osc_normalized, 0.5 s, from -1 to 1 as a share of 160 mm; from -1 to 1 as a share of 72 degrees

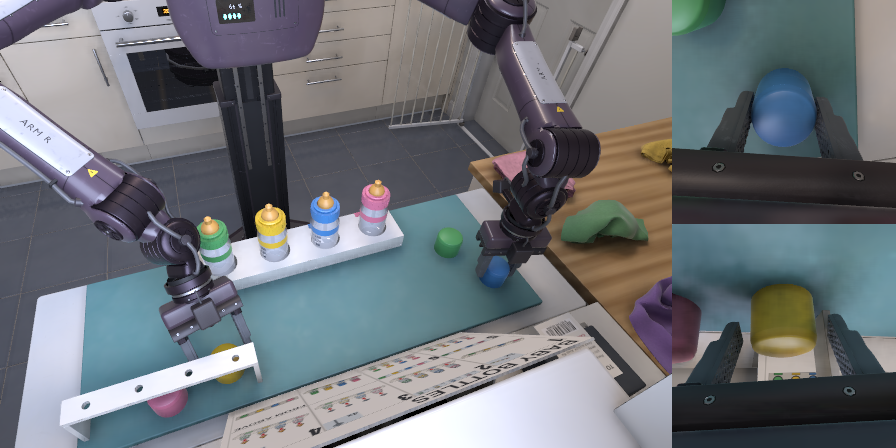R 588 -188 44, 58 15 -80, -26 97 0, 70. L 579 340 39, 0 0 -100, 29 96 0, 49. Base. Camera 905 -138 670, -63 26 -73, 35 94 3

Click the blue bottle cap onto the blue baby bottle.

[0.000, 0.000, 0.000, 0.000, 0.000, 0.000, -0.28, -0.044, -0.074, 0.144, -0.001, -0.001, -0.004, 0.32, 0.000, 0.000, 0.000]
